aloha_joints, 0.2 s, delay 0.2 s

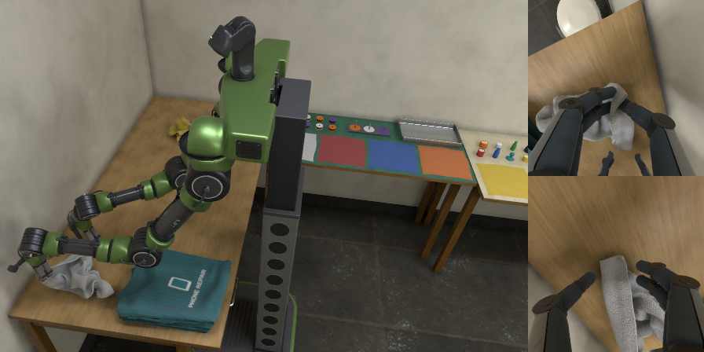R joints -33 33 56 -35 -65 -120, 634 71 814, 1 -1 -100, -94 33 -1, 57, tips 0 -38 146, 12 36 147, -12 36 147. L joints 9 27 72 24 -67 141, 690 274 856, 0 0 -100, 89 -45 0, 0, tips 0 6 143, 12 -8 145, -12 -7 144. Torso joints 638. Base. Camera -146 1057 2113, 7 -76 -65, -99 -14 5
[0.153, 0.479, 1.251, 0.419, -1.165, 2.464, 0.00, 0.000, 0.006, 0.143, 0.012, -0.008, 0.145, -0.012, -0.007, 0.144, -0.579, 0.573, 0.973, -0.603, -1.142, -2.086, 0.45, 0.000, -0.038, 0.146, 0.012, 0.036, 0.147, -0.012, 0.036, 0.147, 0.638, 0.000, 0.000, 0.000]

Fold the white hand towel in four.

[0.153, 0.479, 1.251, 0.419, -1.165, 2.463, 0.00, 0.000, -0.011, 0.133, 0.012, 0.008, 0.138, -0.012, 0.006, 0.139, -0.571, 0.591, 0.862, -0.605, -1.052, -2.055, 0.46, 0.000, -0.038, 0.146, 0.012, 0.037, 0.147, -0.012, 0.037, 0.147, 0.638, 0.000, 0.000, 0.000]
